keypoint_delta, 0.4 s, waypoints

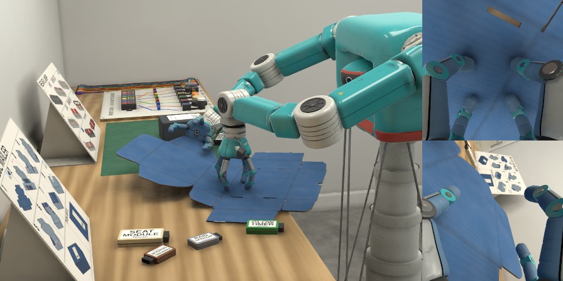R -87 481 1834, -32 -1 -95, -85 -44 29, 96, tips 0 -55 123, 54 0 123, 0 54 123, -55 0 123. L 40 555 1637, -2 100 0, -59 -1 -81, 60, tips 0 37 123, 37 0 123, 0 -37 123, -31 0 122. Base. Camera 1372, -1 26 97, 100 4 0

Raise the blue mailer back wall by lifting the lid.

R477502485496494498498493503t500500500i500500500m500500500r501500500 L498503505507501494500499509t500500500i500500500m500500500r483500503 B500500500
